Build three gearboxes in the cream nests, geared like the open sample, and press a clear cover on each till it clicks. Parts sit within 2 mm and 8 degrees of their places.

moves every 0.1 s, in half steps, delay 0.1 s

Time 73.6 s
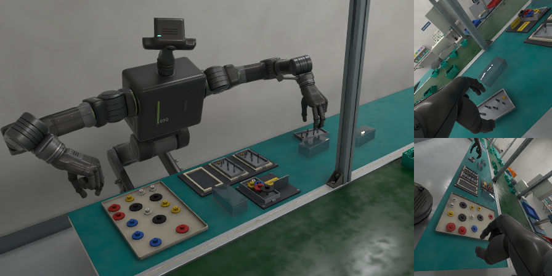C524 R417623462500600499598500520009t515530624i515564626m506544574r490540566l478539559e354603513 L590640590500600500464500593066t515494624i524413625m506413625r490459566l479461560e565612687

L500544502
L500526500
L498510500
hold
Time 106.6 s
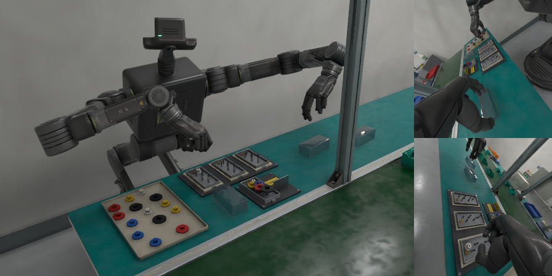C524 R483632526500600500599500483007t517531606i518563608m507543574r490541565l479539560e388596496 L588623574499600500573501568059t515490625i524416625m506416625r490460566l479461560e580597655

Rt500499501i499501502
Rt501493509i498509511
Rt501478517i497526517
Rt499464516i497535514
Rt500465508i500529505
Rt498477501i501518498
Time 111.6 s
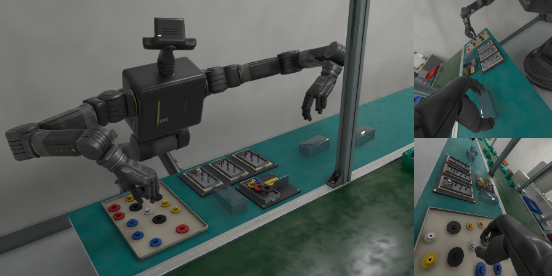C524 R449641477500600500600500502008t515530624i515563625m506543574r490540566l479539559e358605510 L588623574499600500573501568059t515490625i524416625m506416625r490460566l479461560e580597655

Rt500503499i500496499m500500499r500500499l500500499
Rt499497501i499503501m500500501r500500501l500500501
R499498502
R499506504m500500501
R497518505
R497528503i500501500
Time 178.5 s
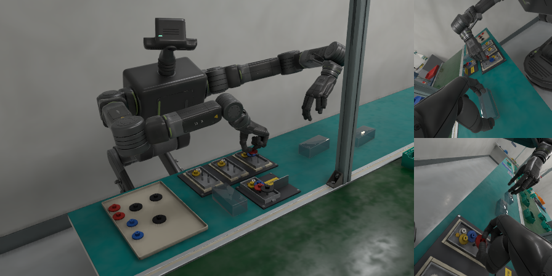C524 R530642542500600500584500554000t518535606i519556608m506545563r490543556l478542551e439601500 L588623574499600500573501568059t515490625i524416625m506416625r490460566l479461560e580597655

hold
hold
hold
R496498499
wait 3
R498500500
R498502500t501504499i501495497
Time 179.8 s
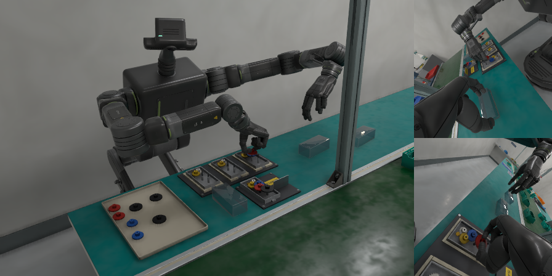C524 R530643542500600500584500554000t518535606i519556607m506545563r490543556l478542551e439602499 L588623574499600500573501568059t515490625i524416625m506416625r490460566l479461560e580597655

R497500505
R497504503
R496510501
R496516501
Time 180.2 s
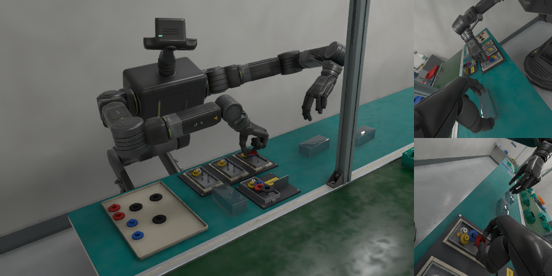C524 R530644542500600500584500554000t518535606i519556607m506545563r490543556l478542551e439602500 L588623574499600500573501568059t515490625i524416625m506416625r490460566l479461560e580597655

R498518500t500504499i500496498
R498510500t500501499i500499499
Rt500499500i500501500
Rt500498500
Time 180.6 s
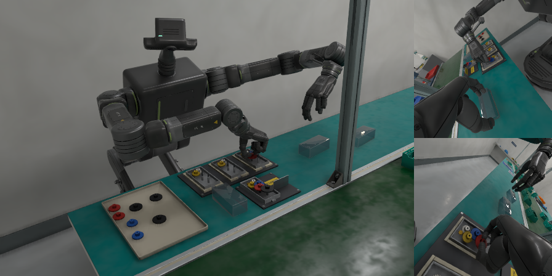C524 R530647542500600500584500555001t518534606i519556607m506545563r490543556l478542551e438604499 L588623574499600500573501568059t515490625i524416625m506416625r490460566l479461560e580597655

R498496500t500498500i500502500
Rt500497500i500503500
Rt500497500i500503500
Rt500499500i499504500m500499503r500498502l500499502
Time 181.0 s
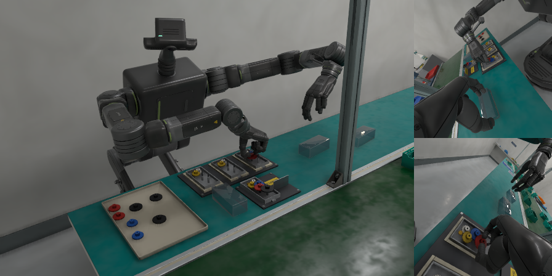C524 R530647542500600500584500554005t518532606i519559608m506545563r490543556l478542551e438604499 L588623574499600500573501568059t515490625i524416625m506416625r490460566l479461560e580597655

Rm500499507r500499504l500499503
Rm500499509r500497505l501498506
R496496501r500499506l501499504
R496494499m500500505
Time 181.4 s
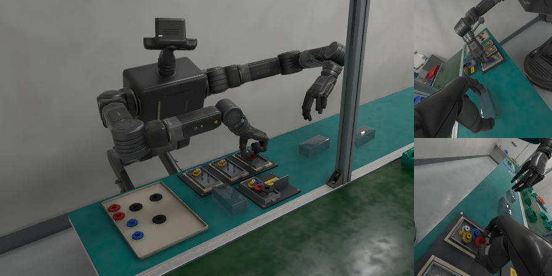C524 R530647542500600500584500554007t518531606i518562608m507543570r490541560l478540555e438604499 L588623574499600500573501568059t515490625i524416625m506416625r490460566l479461560e580597655

R496492499r500500504l500500502
R496484499r500500502
R491476496r500500502l500500502
R467474483r500500502l500500502e471486491
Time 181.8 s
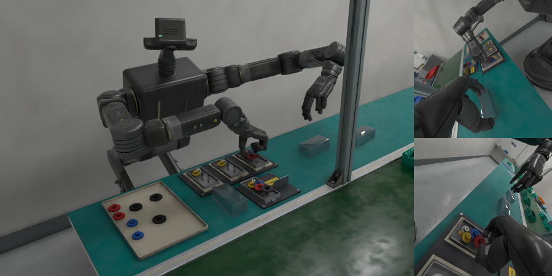C524 R529645542500600500584500554007t518531606i518562608m507543574r490540564l478540557e438603499 L588623574499600500573501568059t515490625i524416625m506416625r490460566l479461560e580597655

R441478469500498498500e442490481
R417484455500496498500e416502477
R405494447l501499501e406512480
R400498444500496502500e399514484
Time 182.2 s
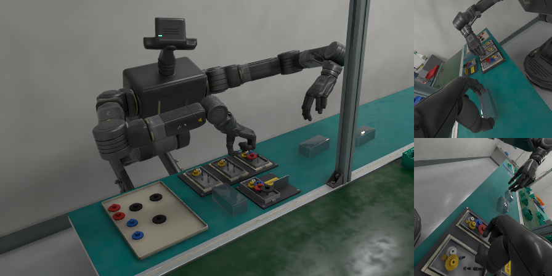C524 R517641534501600500583499556007t518531606i518562608m507543574r490540566l478540559e427601496 L588623574499600500573501568059t515490625i524416625m506416625r490460566l479461560e580597655

R402500446500496502500e403514491
R404498445500496500500e401512498
R400496444500496500500e401512506
R400498446500496502500e406512511
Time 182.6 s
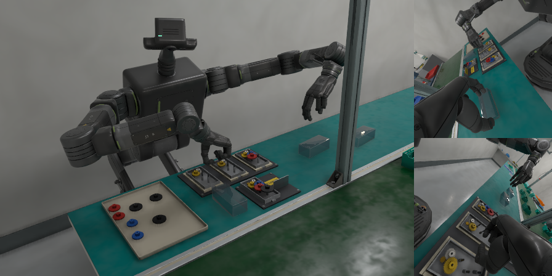C524 R497641522501600500582499558007t518531606i518562608m507543574r490540566l479539560e405604493 L588623574499600500573501568059t515490625i524416625m506416625r490460566l479461560e580597656

R400498444500496502500e409508516
R402502446e415508521
R402498444500496500500e416506527
R402498446500496500500e425504529
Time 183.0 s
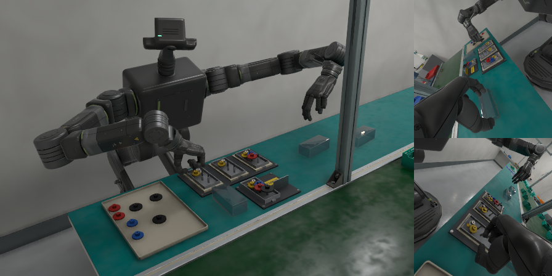C524 R476641510501600500580499560007t518531606i518562608m507543574r490540566l479539560e385606496 L588623574499600500573501568059t515490625i524416625m506416625r490460566l479461560e580597656

R405500447500496502500
R414506453
R428512460
R448516472
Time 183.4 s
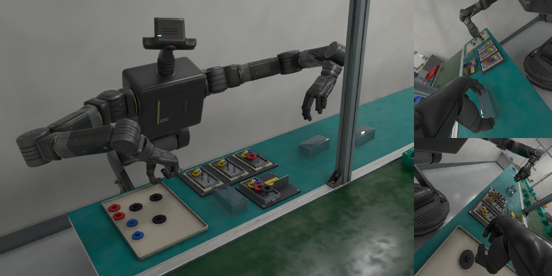C524 R458642499501600500579500562007t518531606i518562608m507543574r490540566l479539560e369607503 L588623574499600500573501568059t515490625i524416625m506416625r490460566l479461560e580597655

R467514481
R485508491
R495504497
hold
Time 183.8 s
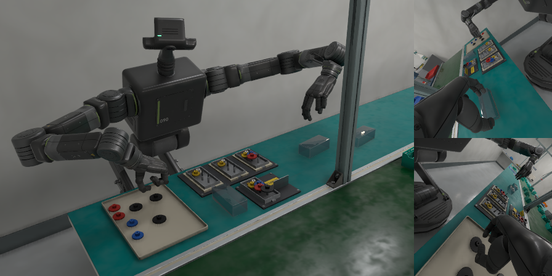C524 R452645496500600500579500562007t518531606i518562608m507543574r490540566l479539560e364608506 L588623574499600500573501568059t515490625i524416625m506416625r490460566l479461560e580597655

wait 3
R499498502
R501498504
hold
hold
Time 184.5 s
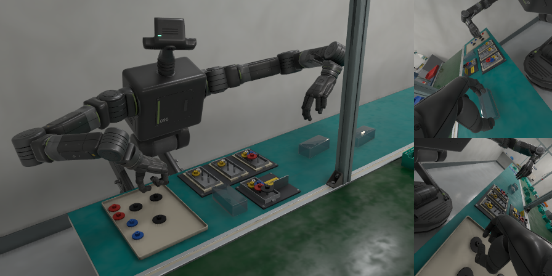C524 R452645496500600500579500562007t518531606i518562608m507543574r490540566l479539560e364608506 L588623574499600500573501568059t515490625i524416625m506416625r490460566l479461560e580597655

R498498500
hold
R498500500
R500508500
R500518498
R501528498
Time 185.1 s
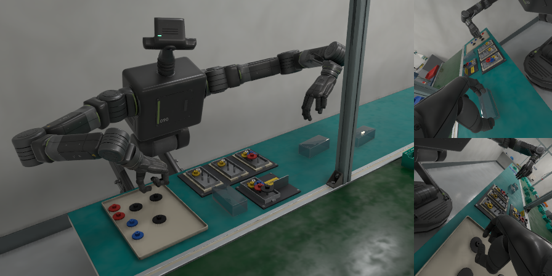C524 R452646496500600500579500562007t518531606i518562608m507543574r490540566l479539560e364609506 L588623574499600500573501568059t515490625i524416625m506416625r490460566l479461560e580597655

R502530500
R500524500
R498514500
hold
